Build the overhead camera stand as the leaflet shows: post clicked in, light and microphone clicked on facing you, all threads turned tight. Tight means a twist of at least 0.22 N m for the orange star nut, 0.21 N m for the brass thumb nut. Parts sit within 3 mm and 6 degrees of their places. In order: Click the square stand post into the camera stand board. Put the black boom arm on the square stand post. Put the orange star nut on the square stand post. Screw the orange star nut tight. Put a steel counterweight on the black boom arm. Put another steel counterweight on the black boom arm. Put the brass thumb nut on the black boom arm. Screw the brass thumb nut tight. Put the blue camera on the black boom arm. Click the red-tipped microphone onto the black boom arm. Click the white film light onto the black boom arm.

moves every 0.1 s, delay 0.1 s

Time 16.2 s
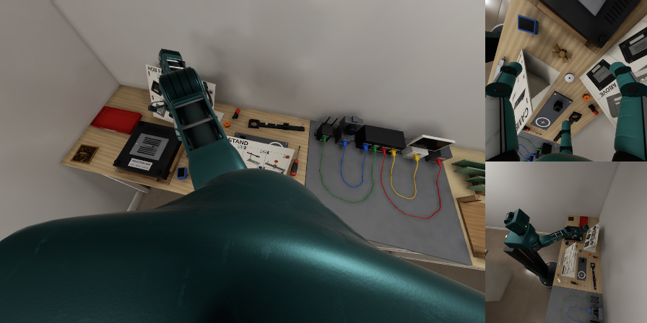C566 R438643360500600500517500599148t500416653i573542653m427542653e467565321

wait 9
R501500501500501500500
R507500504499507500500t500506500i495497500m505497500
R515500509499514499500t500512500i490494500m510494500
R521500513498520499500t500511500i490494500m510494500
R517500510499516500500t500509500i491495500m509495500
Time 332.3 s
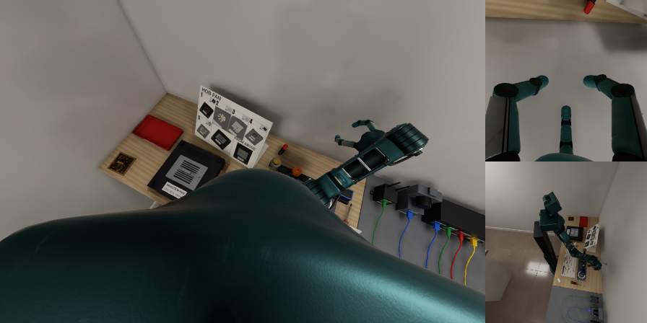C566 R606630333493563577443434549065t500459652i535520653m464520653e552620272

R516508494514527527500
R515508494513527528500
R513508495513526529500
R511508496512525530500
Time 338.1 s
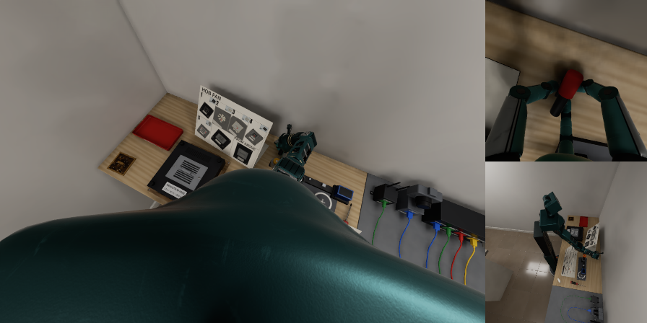C566 R559704356501599510577505436028t500477653i519511653m481511653e536619290

Rt500507497i489493495m511494495
Rt500515493i480488489m520489489
Rt500519490i475485484m525486484
Rm524486485
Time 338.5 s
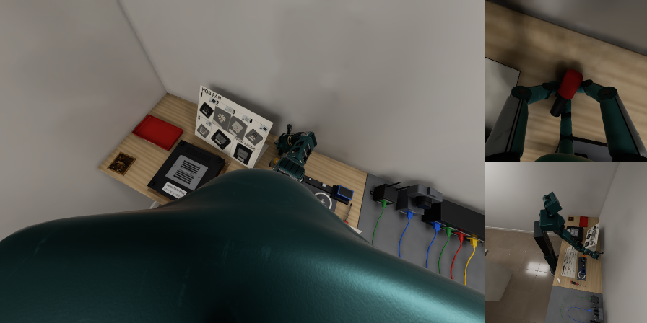C566 R559704356501599510577505436024t500479652i518510653m483510652e536619290

hold
hold
R500494501
R500488501
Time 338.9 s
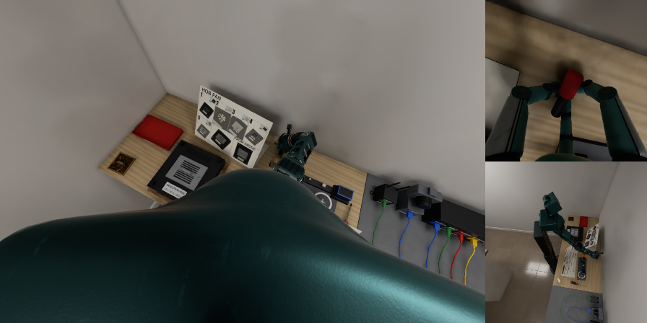C566 R559704356501599510577505436023t500480652i517510653m483510652e536619290

R500479500
R500472499501498499500
R503467499501489496500
R507467499501479493500
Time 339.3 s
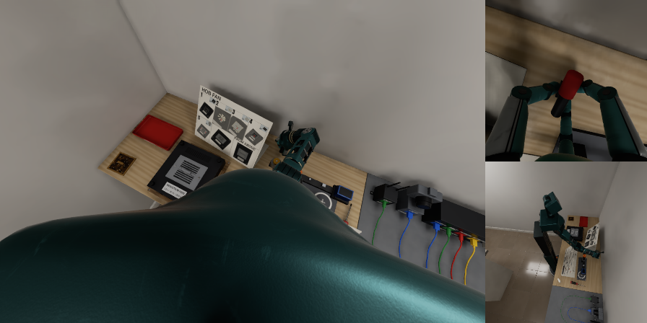C566 R559696356502599511578505437023t500480651i517510653m483510652e534623286

R512473500501471489500
R514482500502466487500
R516488500502464485500
R516491500501463485500
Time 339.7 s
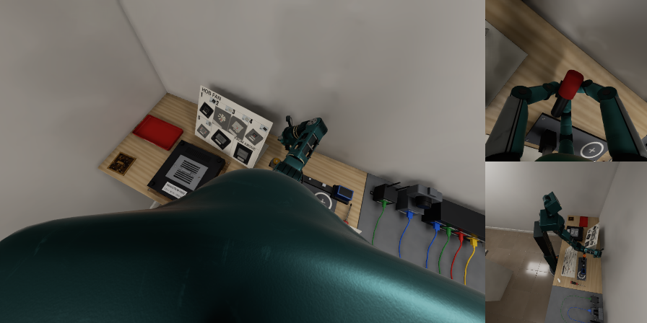C566 R563685356511598516595494470023t500480651i517510652m483510652e535621288

R516492499501464484500
R517493500501464484500
R517494499499464483500i475486484m523488486
R517493500498464483500
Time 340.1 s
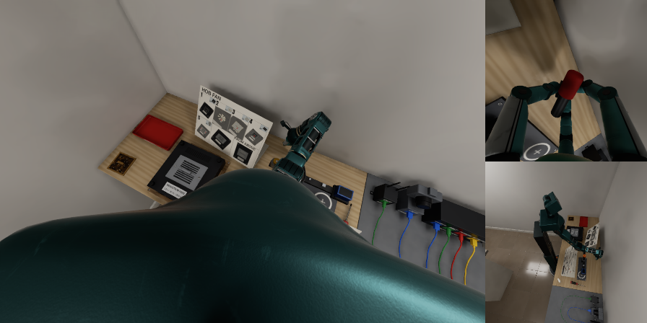C566 R571681356522594527594472521023t500480651i517510652m483510652e536619290

R515493499497464483500m524488486
R515492499496465482500m524488486
R514491498494465482500m524488486
R513488497493465483500m524488486
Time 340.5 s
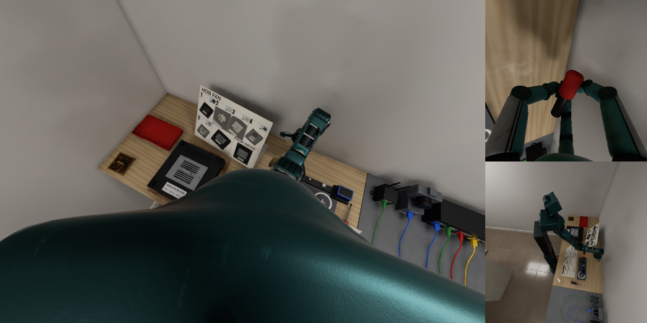C566 R578678355528589537562454564023t500480651i517510652m483510652e535619291

R512485496491465484500m524488486
R511483495489465484500m524488486
R510479494487465485500m524488486
R509475492485466487500m524488486
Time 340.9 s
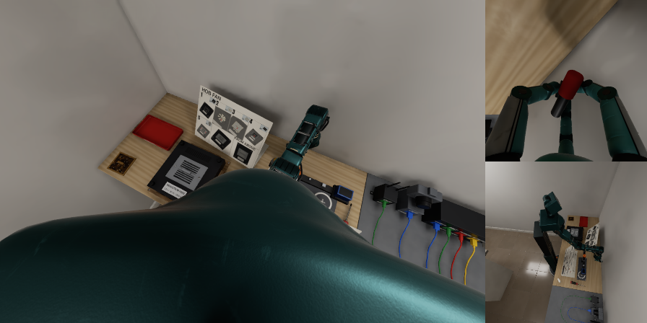C566 R583672354529587541511455588023t500480651i517510652m483510652e533621291

R508470491483467488500i475486484m524488486
R507467490481467490500m524488486
R505463488479468492500m524488486
R504460487478469493500m524488486
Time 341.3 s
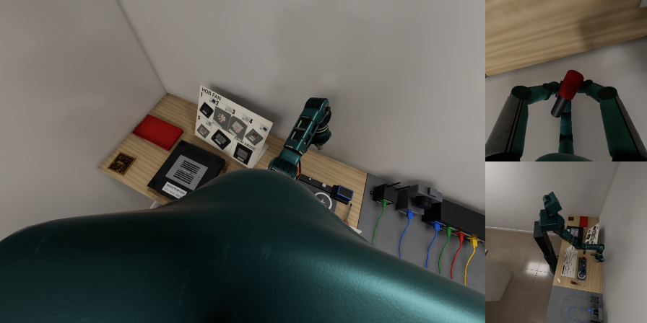C566 R586660350525591533460478589023t500480651i517510652m483510652e532620292

R503459486478471495500m524489486
R502460486479473497500m524489486
R500463487481477498500m524489486
R500469489484481499500m524489486
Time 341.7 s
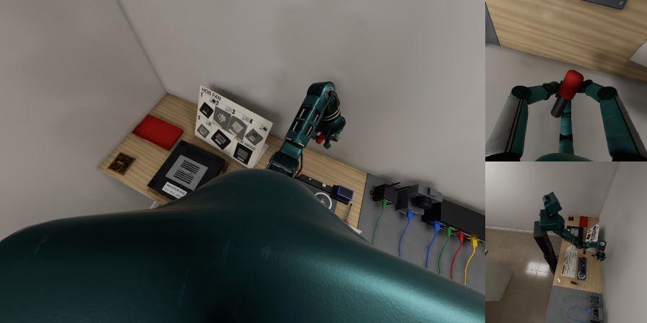C566 R588644344522597514426507567023t500480651i517510652m483510652e533617295

R500475491487485500500m524489486
R500481493490489500500m524489486
R499490496494493500500m524489486
Rm524489486
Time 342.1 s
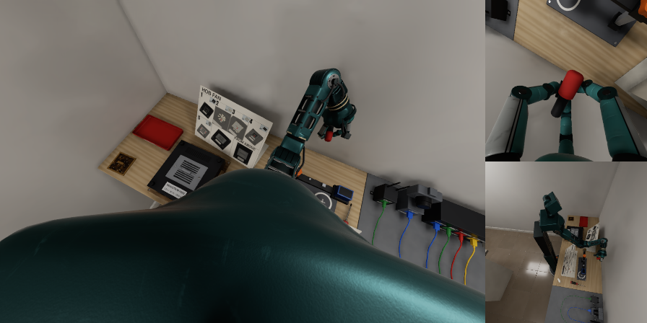C566 R588633339521598500413518546023t500480651i517510652m483510652e533614298

R500500499m524489486
Rm524489486
Rm524489486 B499500500
Rm524489486 B493500501
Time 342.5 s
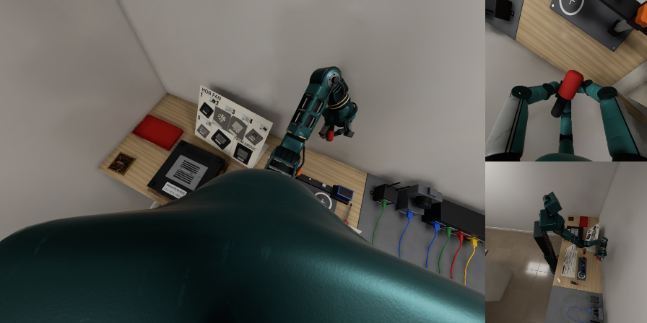C566 R588632339521598499412519543023t500480651i517510652m483510652e533614298

Ri474486484m524489486 B481500503
Ri474486484m524489486 B467500504
Ri474486484m524489486 B454500505
Ri475486484m524489486 B445500506
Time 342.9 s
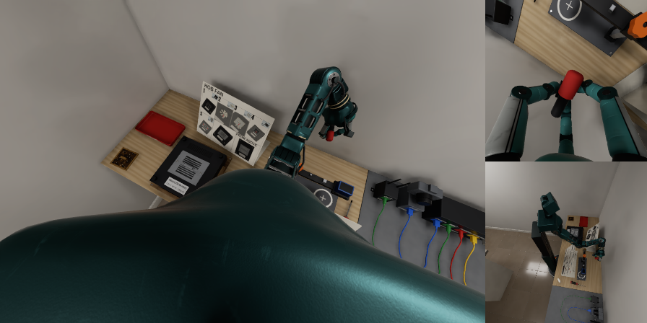C566 R588632338521598498412520543023t500480651i517510652m483510652e533614298

Ri475486484m524489486 B438500507
Ri474486484m524490486 B436500508
Ri474486484m524490486 B436500509
Ri474486484m524490486 B441500510
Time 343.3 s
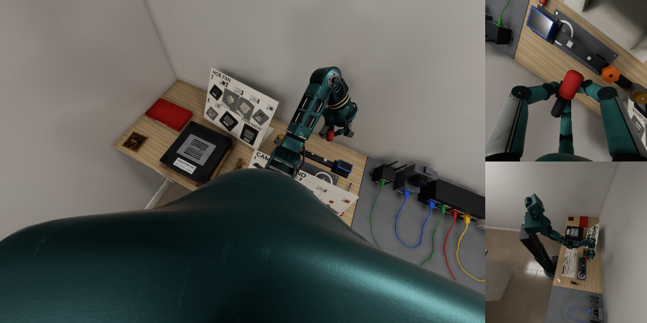C566 R588632339521598499412519543023t500480651i517510652m483510652e534614302

Ri474486484m524490486 B448500508
Ri474486484m524490486 B459500507
Ri474486484m524490486 B471500505
Ri474486484m524490486 B485500503
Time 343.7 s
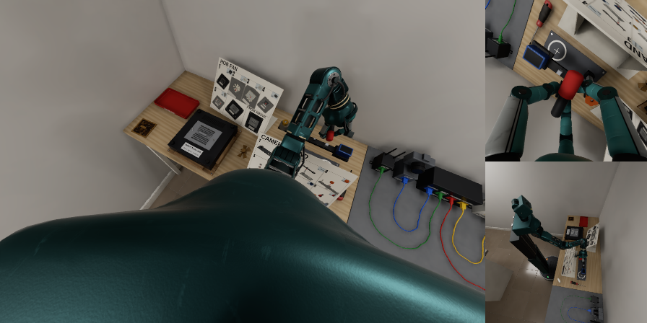C565 R588631339521598499412519543023t500480651i517510652m483510652e534614301

Ri474486484m524490486
Ri474486484m524490486
Ri474486483m525490486
Ri474486483m525490486
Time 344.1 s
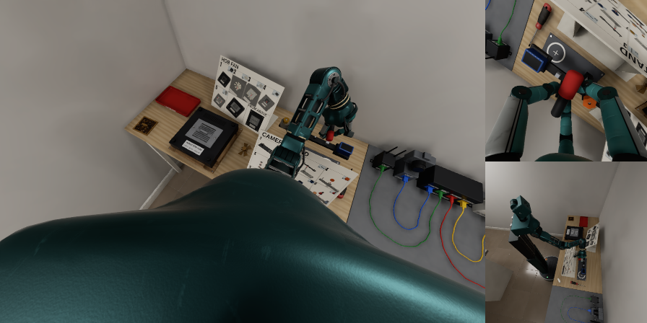C566 R588632339521598499412519543023t500480651i517510652m483510652e533614298

Ri474486484m525490486
Ri475487484m525490486
Ri474487484m525490486
Ri474487484m525490486
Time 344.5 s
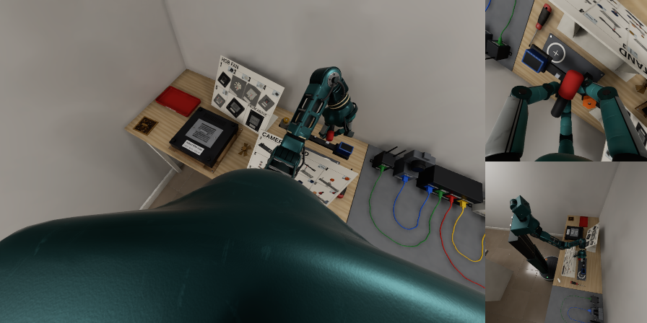C566 R588632339521598499412519543023t500480651i517510652m483510652e533614299

R500501502i474487484m525490486
Ri474487484m525490486
R500500500i474487484m525491486
R500503503500501502500i474487484m525491486
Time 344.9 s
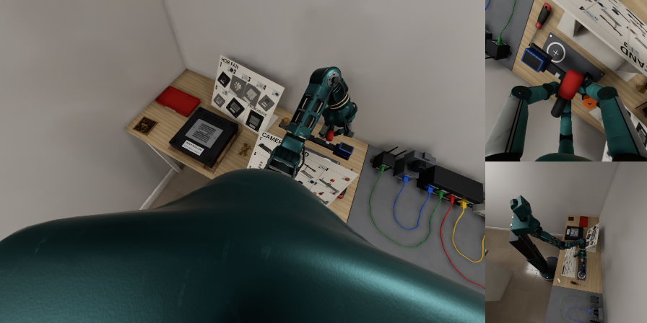C566 R588632339521598499412519543023t500480651i517510652m483510652e533614298

R500507508499503504500i474487484m525491486
R500510512498504506500i474487484m525491486
R500512515498505507500i474487484m525491486
R500514516497506507500i474487484m525491486
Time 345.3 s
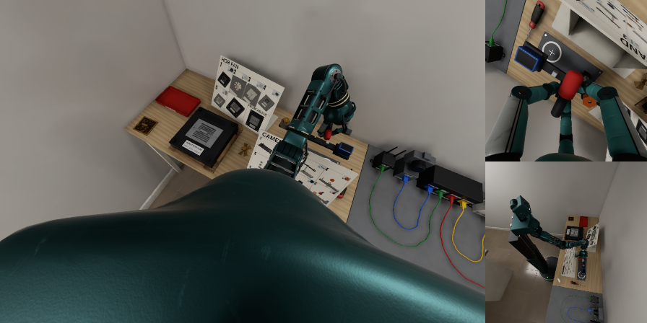C566 R588635343514599496413515547023t500480651i517510652m483510652e535611301

R499515515497507507500t501516492i474487484m525491486
R498514514498507507500i474487484m525491486
R498513512499507506500i474487483m525491486
R498513509499505504500i474487483m525491486
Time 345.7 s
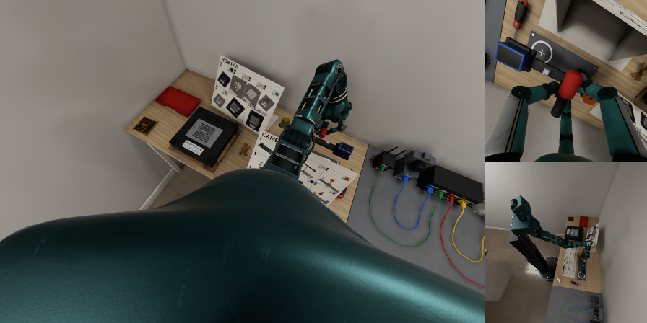C566 R587641349504600491417508555023t500480652i517510652m483510652e538602307

R498514507500503503500i474487483m525491486
R498515505500501502500i474487484m525491486
R499513503i474487484m525491486
R500508501i474487484m525491486
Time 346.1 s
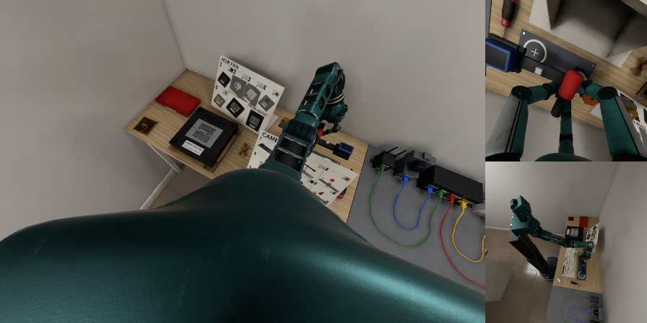C566 R586647351499600490419505558023t500480652i517510652m483510652e540596309

R500503500i474487484m525491486
Ri474487484m525491486
Ri474487484m525491486
Ri474487483m525491486
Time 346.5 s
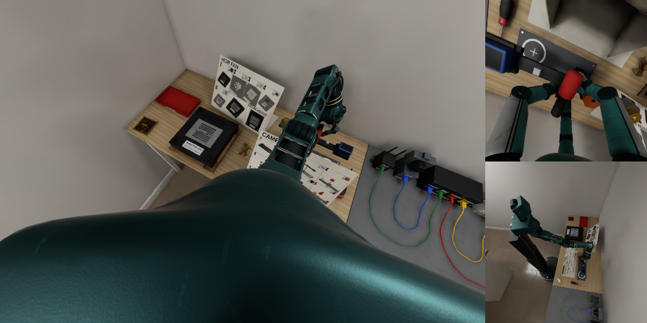C566 R586649351499600490419505558023t500480652i517510652m483510652e540596310

R500501500i474487483m525491486
R500503499i474487483m525491486
R501504499501501500500i474487483m525491486
R501504499i474487483m525491486
R500504500i474487483m525491486
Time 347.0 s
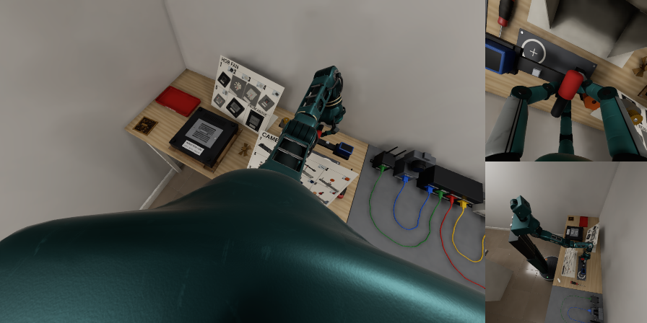C566 R586650351499600491419505558023t500480652i517510652m483510652e540596309

R500504500i474487483m525491486
R500504500i474487483m525491486
R500504500i474487483m525491486
R500505500i474487483m525491486
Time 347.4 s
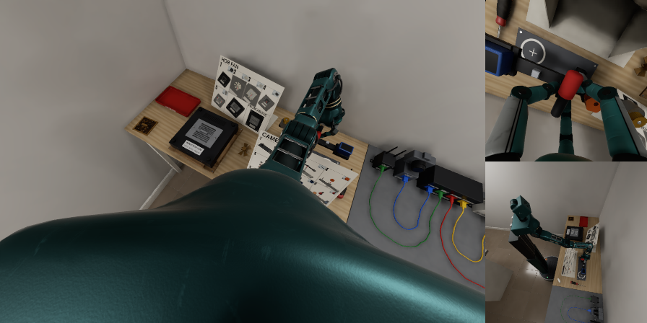C566 R586652351499600491419505559023t500480652i517510652m483510652e540596309

R500505500i474487483m525491486
R500505500i474487483m525492486
R500505500i474487483m525492486
R499505500i474487483m525492486
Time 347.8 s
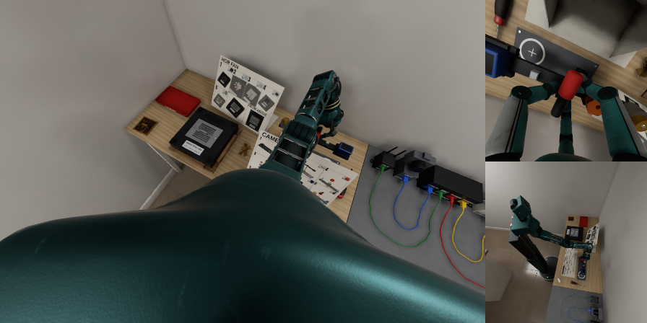C566 R586654351499600491419505559023t500480652i517510652m483510652e540596309

R499504500i474487484m525492487
R500503500i474487484m525492487
Ri474487484m525492487
Ri474487483m525492486
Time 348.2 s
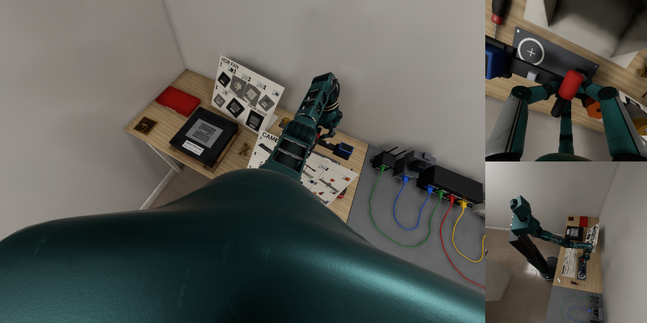C566 R586656351499600491419505559023t500480652i517510652m483510652e540597309

Ri474487483m525492486
R500500499i474487483m525492486
R500503500t501516492i474487483m525492486
R500505500t501516492i474487483m525492486
R500506500t501516492i474487483m525492486
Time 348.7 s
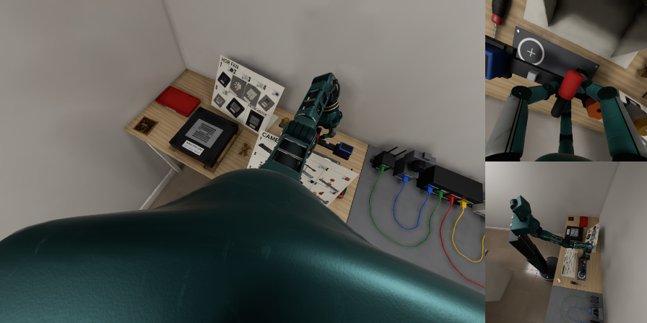C566 R586656351499600491419505559023t500480652i517510652m483510652e540597309

R500506500t501516492i474487483m525492486
R500506499t501516492i474487484m525492487
R500508499t501516492i474487484m525492487
R500511500i474487484m525492487
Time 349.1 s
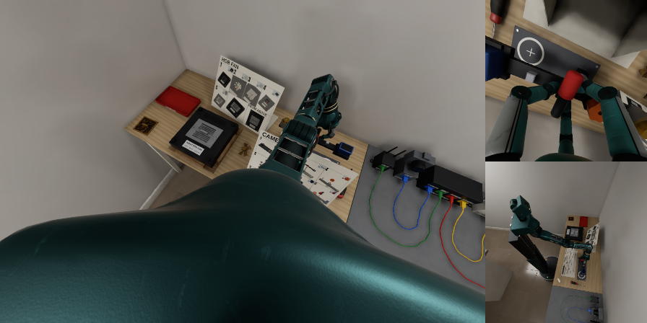C566 R587657352500600492419505559023t500480651i517510652m483510652e540596310

R500512500t501516493i474487484m525492487
Rt501516493i474487484m525492487
R500511499t500517492i476486486m523487486
hold
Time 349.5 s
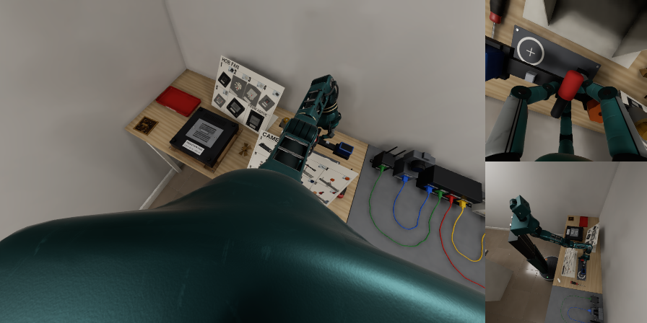C565 R587658352500600492419505559023t500480651i517510652m484509652e541595311

hold
R500505499t500511495i484491492m516491492
R500501499t500503499i496498499m504498499
R500500499t500499500i501500500m499500500
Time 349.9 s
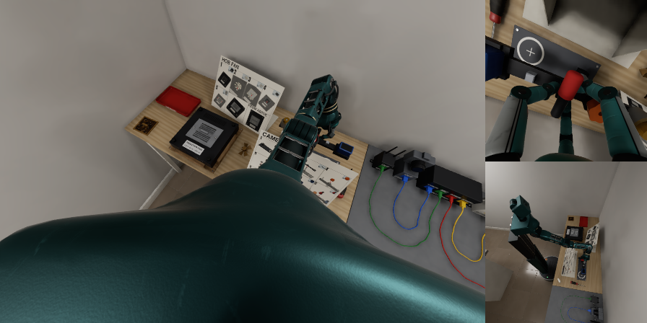C566 R587657352500600492419505559023t500480651i517510652m483510652e541596310

Rt500499500
Rt500498500i501500500m499501500
Rt500498500i501501500m498501500
Rt500493500i507504500m493504500
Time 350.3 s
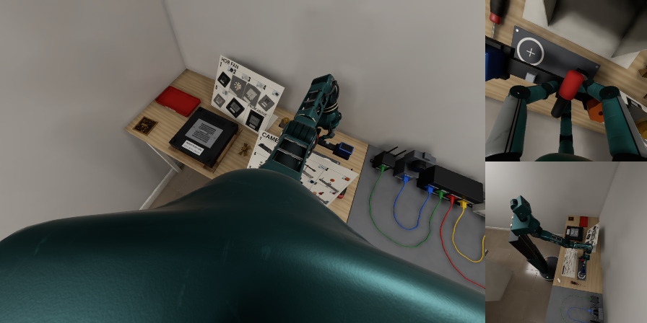C566 R586657351499600491419505559028t500478652i519511652m481511652e540597309

Rt500487501i511507500m486508500
Rt500486501i512507500m485509500
Ri509505500m490506500
Rm496502500
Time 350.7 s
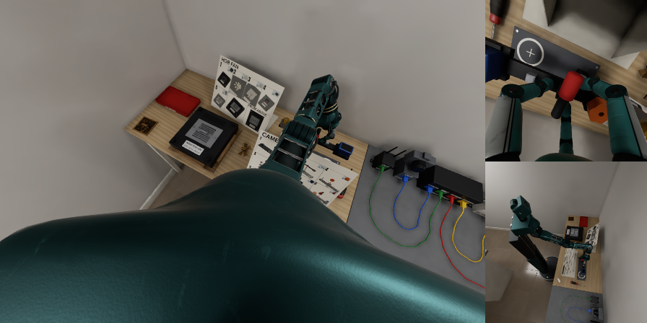C566 R586657351499600491419505559052t500466652i529517652m470517652e540597309

hold
hold
hold
hold
R500489500t500502500i499499500m501499500
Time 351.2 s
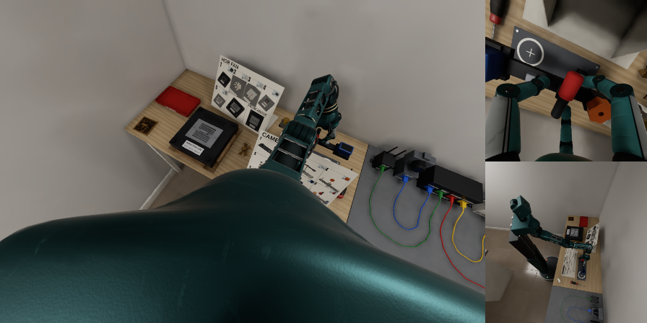C566 R586657351499600491419505559061t500461653i534519653m466520652e540597309

R501477500t500508498i491495498m509495498
R506465499501503499500t500502500i498499500m502499500
R514462496503509497500t500506498i493496498m507496498
R531469491507520494500t500497501i503502501m498501501
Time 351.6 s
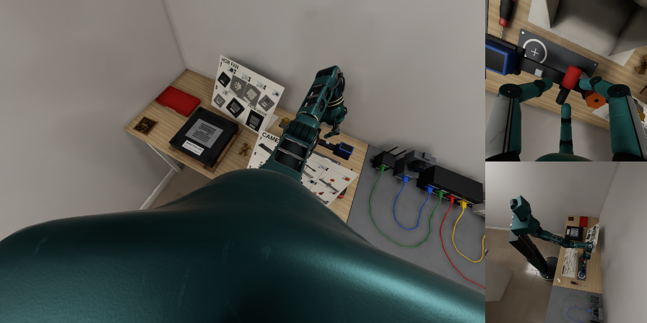C566 R588647351500600493421505561051t500466652i529517652m470517652e540596309

R545482486510530492500
R551493482511536492500
R549499480512538493500t500499500
R544503479513538494500
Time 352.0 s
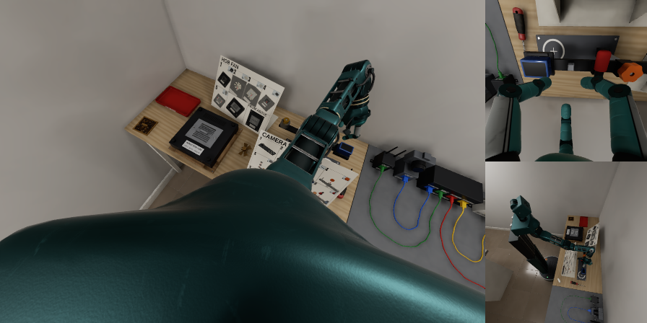C566 R606640345510599504455501589055t500464653i531518653m469518652e550589307

R538504478514537494500
R533505477514537495500
R530506477513538496500
R527507477513538498500
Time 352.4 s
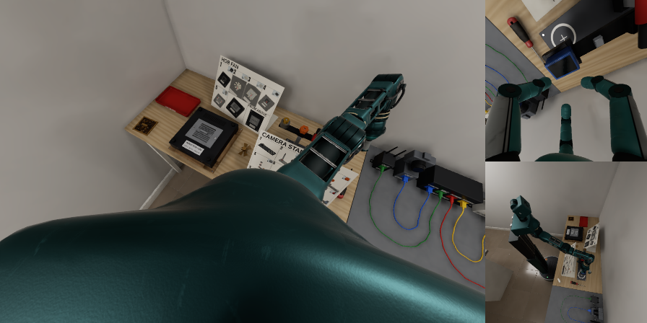C566 R622642336523596515506484598056t500464652i532518653m469518652e561583300

R524508477513538499500
R520510476513538500500
R516511476513538501500
R513512475512539503500
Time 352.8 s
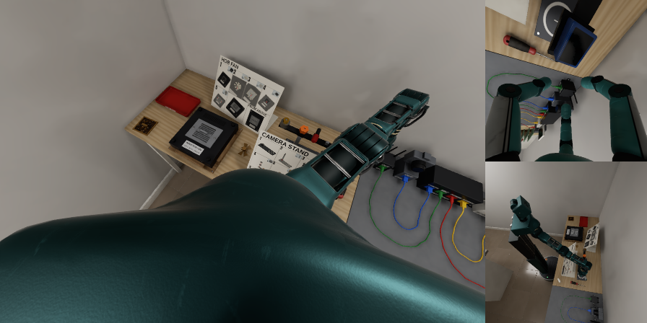C566 R631646327533593516556467576056t500464652i532518653m469518652e568580293

R511512476511539504500
R509512476511538504500
R507514475510538505500
R505513474510539506500
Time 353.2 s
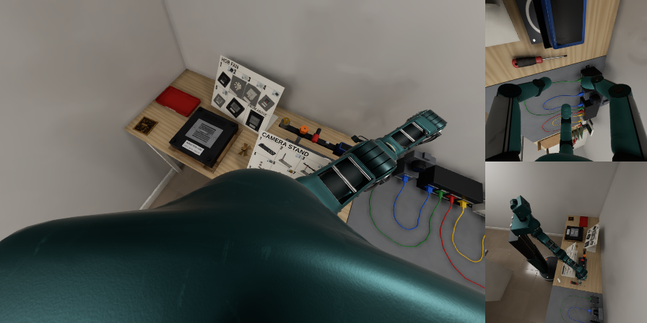C566 R636651316536592512588462529056t500464652i532518653m469518652e573584284

R504512473509539506500
R501514472509538506500
R500513472508538506500
R497513471508539506500
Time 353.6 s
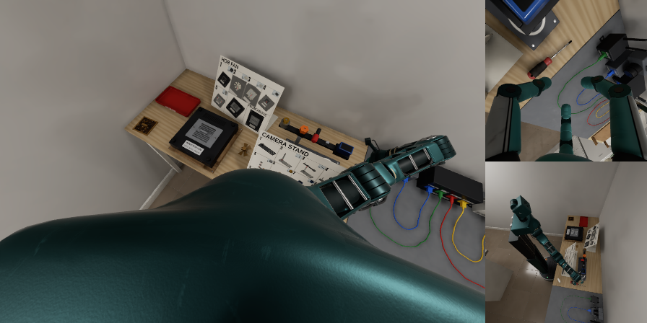C566 R637657305533594505591470473056t500464652i532518653m469518652e574593274

R496513470508539506500
R492514469507539507500
R490514468507539507500
R486515467506539506500
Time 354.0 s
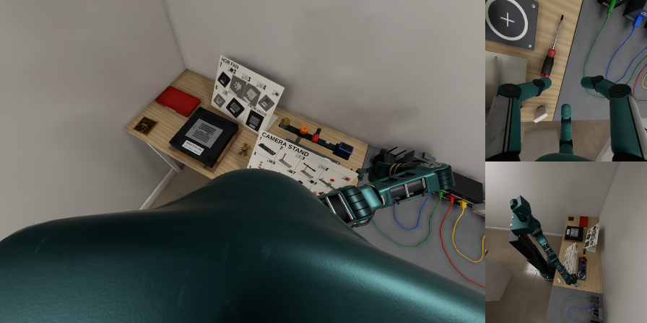C566 R635662293524597498564483425056t500464652i532518653m469518652e569606263

R483515466506540506500
R481516467505540506500
R479516466505539506500
R476517466505539505500
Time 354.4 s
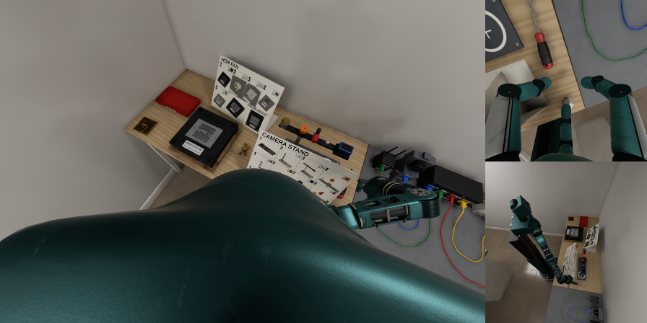C566 R627669279513599496514494401056t500464652i532518653m469518652e559619254

R474519467505540505500
R473521468504539505500
R473522470503537505500
R475524474502533504500
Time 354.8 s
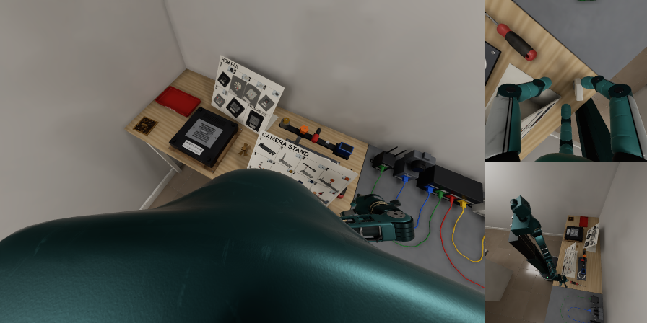C566 R617676265504600498459500409056t500464652i532518653m469518652e544631247

R479525479502528503500
R485524485501519501500
R490521490501512501500
R495513495500506501500
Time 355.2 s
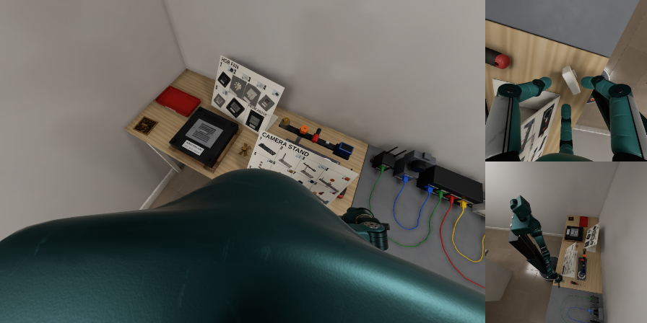C566 R609686257500600500430500429056t500464652i532518653m469518652e531636244

R498505498
hold
hold
R500506501500500499500
R500512500
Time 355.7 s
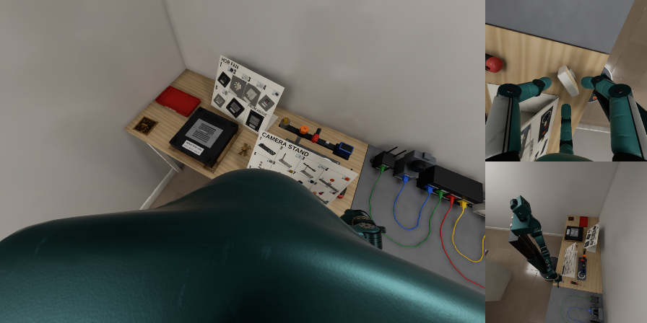C566 R608689256499600500427500431056t500464652i532518653m469518652e529637244

R499516500
R500515500
R500512500
R500508500
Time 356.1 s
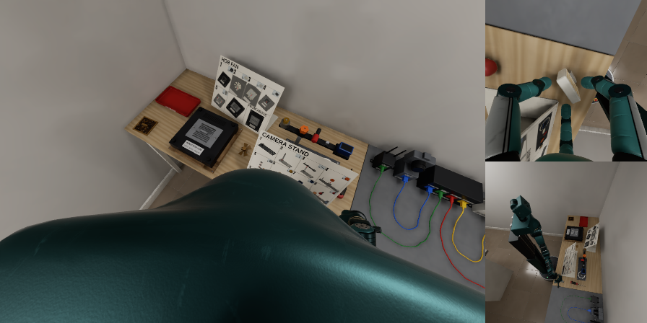C566 R608694256500600500427500432056t500464652i532518653m469518652e529637244

R500504500
hold
hold
Rt500510500i491495500m509495500
Rt500516500i489494501m512493500
